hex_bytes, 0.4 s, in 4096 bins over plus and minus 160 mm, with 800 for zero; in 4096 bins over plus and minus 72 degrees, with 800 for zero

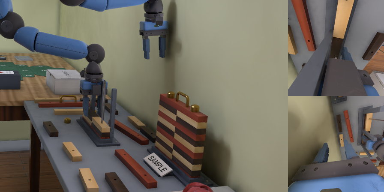R 57 212 1573, 11 99 4, -92 12 -37, 50. L -156 452 1586, 2 100 2, -93 3 -37, 44. Base. Camera 520, 2 23 97, 100 -9 0

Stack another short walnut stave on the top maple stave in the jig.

80080080080080080077B7F77DD4B3800800800880800800800
